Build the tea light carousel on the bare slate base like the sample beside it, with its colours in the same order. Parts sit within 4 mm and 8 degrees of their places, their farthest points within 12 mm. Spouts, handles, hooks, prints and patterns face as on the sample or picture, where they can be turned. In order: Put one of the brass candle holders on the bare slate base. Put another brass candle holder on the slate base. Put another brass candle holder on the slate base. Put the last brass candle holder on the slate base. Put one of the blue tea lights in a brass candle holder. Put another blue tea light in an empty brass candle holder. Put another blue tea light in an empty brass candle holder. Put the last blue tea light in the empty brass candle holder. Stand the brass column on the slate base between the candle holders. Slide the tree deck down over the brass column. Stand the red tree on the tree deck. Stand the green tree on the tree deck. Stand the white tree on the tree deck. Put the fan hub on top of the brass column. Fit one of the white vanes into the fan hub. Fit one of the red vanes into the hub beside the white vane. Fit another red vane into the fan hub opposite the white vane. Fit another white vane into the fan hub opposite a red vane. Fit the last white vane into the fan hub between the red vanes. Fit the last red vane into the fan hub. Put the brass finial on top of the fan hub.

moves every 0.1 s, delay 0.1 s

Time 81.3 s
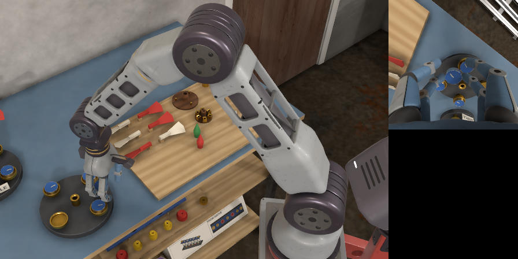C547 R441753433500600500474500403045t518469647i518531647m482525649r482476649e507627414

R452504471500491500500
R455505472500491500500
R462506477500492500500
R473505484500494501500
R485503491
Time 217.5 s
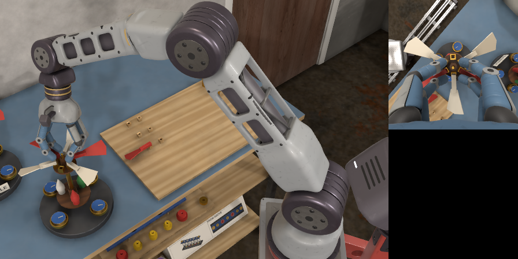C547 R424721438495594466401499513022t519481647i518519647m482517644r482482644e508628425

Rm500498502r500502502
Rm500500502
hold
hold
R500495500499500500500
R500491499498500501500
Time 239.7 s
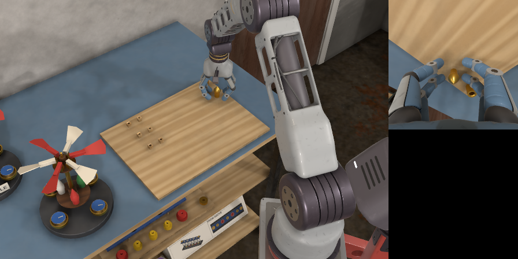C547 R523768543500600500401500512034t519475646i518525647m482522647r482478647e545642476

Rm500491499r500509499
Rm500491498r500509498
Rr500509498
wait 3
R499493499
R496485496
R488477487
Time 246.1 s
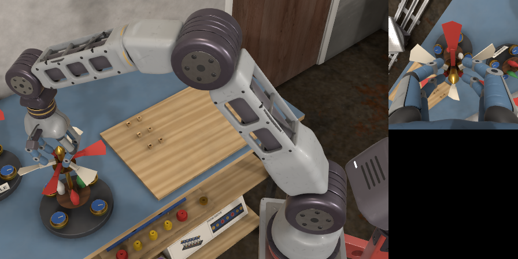C547 R423717431500600499401500512034t519475646i518525647m482525646r482475646e510624412

R500486500t500494500i500506500m500506500r500494500
R500477500i500505500m500505500
R500473500
R500470500
R500470500
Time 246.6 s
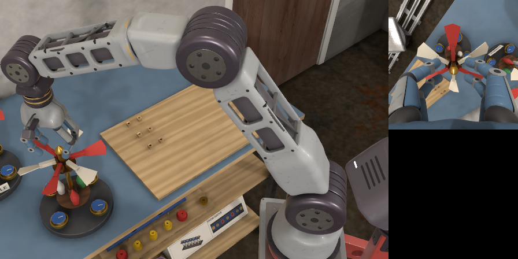C547 R423706431500600499401500512045t519469646i518530647m482530647r482469646e513622411

R500476500
R500483500
R500492500
R500497500
hold
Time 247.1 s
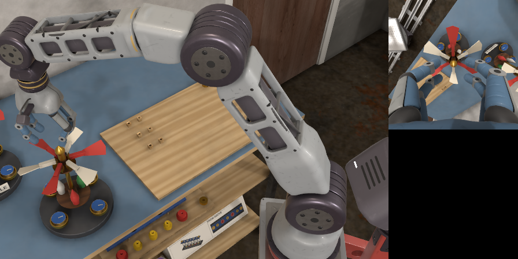C547 R423698431500600499401500512045t519469646i518530647m482530647r482469646e514621411

hold
hold
hold
hold
hold
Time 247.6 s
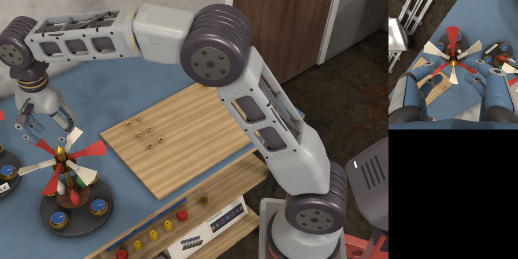C547 R423698431500600499401500512045t519469646i518530647m482530647r482469646e514621411

hold
hold
hold
hold
hold
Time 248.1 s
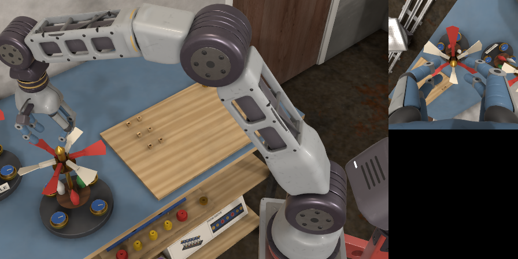C547 R423698431500600499401500512045t519469646i518530647m482530647r482469646e514621411

done
